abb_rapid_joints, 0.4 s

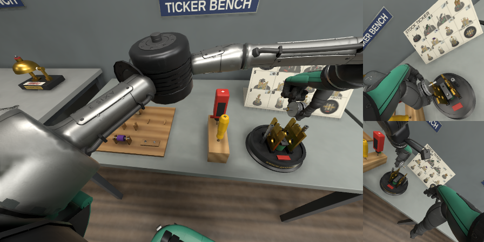R joints 19 73 26 120 88 -93 6, 417 -361 1098, 0 0 -100, 94 35 0, 96, tips 15 -12 123, 21 106 124, 4 106 125, -13 107 122, -28 104 102. L joints 104 -7 -87 71 58 -98 92, 535 -135 1013, 0 1 -100, -95 -31 -1, 24, tips 14 -17 124, 15 -68 125, 7 -45 62, -10 -43 56, -22 -42 51. Torso joints 231. Base. Head 24 38. Camera 139 34 1283, 63 32 -71, 40 -92 -6
T_ROB_R: MoveAbsJ [18.9,73.0,25.7,120.0,87.7,-93.3,6.4], vmax, fine, tool0;
T_ROB_R: g_MoveTo 96.0;
T_ROB_R: Set_thumb [15.0,-12.0,123.1];
T_ROB_R: Set_index [21.1,105.7,124.2];
T_ROB_R: Set_middle [4.0,106.2,125.3];
T_ROB_R: Set_ring [-12.5,106.7,121.6];
T_ROB_R: Set_little [-28.1,104.4,102.2];
T_ROB_L: MoveAbsJ [104.2,-6.5,-86.8,71.3,57.6,-97.8,92.1], vmax, fine, tool0;
T_ROB_L: g_MoveTo 24.4;
T_ROB_L: Set_thumb [14.2,-17.3,124.3];
T_ROB_L: Set_index [15.1,-68.2,125.2];
T_ROB_L: Set_middle [6.6,-45.1,62.4];
T_ROB_L: Set_ring [-10.2,-42.6,56.1];
T_ROB_L: Set_little [-21.8,-41.8,50.6];
Set_torso [230.9];
Set_base [0.0,0.0,0.0];
Set_head [23.7,38.3];

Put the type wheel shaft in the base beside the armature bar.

T_ROB_R: MoveAbsJ [18.8,72.9,25.8,120.1,87.7,-93.4,6.4], vmax, fine, tool0;
T_ROB_R: Set_thumb [14.9,-11.9,123.1];
T_ROB_R: Set_index [21.1,105.6,124.3];
T_ROB_R: Set_middle [3.9,106.2,125.3];
T_ROB_R: Set_ring [-12.6,106.7,121.6];
T_ROB_L: MoveAbsJ [98.0,-11.1,-90.0,65.4,53.5,-92.5,93.9], vmax, fine, tool0;
T_ROB_L: g_MoveTo 9.1;
T_ROB_L: Set_thumb [16.0,-41.3,119.4];
T_ROB_L: Set_index [18.4,-46.1,118.1];
T_ROB_L: Set_middle [6.6,-45.2,62.3];
T_ROB_L: Set_ring [-10.5,-42.1,56.0];
T_ROB_L: Set_little [-21.4,-41.8,50.5];
